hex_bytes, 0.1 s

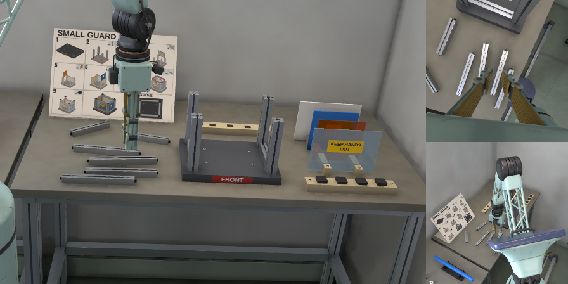R -161 775 1567, 1 100 0, 28 0 -96, 30. Base. Camera 888, 4 44 90, 100 -9 0

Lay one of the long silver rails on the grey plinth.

7BD8298747FE7FE869D46800800800
